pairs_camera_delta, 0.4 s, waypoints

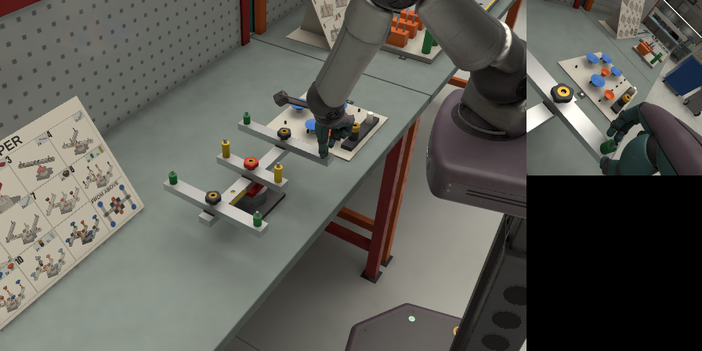R 147 -66 1275, 0 76 65, 34 -61 71, 29, tips 15 25 125, 24 69 125, 7 69 125, -10 41 64, -22 40 58. Base. Camera 909, 0 -76 -65

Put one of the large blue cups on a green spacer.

position x=-1 y=-18 z=-12 grip=-1 thumb thumb_x=+0 thumb_y=+0 thumb_z=+0 index index_x=+0 index_y=+0 index_z=+0 middle middle_x=+0 middle_y=+0 middle_z=+0 ring ring_x=+0 ring_y=-1 ring_z=+1 little little_x=+1 little_y=+0 little_z=+1 | base forward=+0 left=+0 turn_left=+0.0
